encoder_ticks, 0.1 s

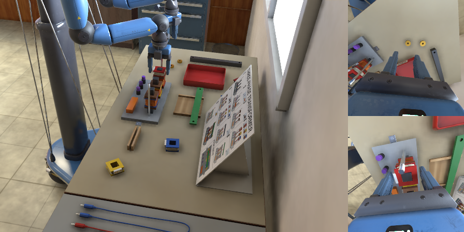R joints -31 -2 98 0 -96 121, 375 -34 902, 0 1 -100, 100 1 0, 71. L joints -1 -8 115 0 -106 -37, 379 211 957, 0 0 -100, 61 79 0, 42. Torso joints 827. Base. Camera 651 -1355 1672, -12 79 -61, 98 18 4
1690,2028,3164,2051,953,3422,71,2038,1953,3353,2049,838,1633,42,827,0,0,2048

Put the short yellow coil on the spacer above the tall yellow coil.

1691,2029,3179,2051,938,3422,71,2038,1953,3353,2049,838,1633,42,827,0,0,2048
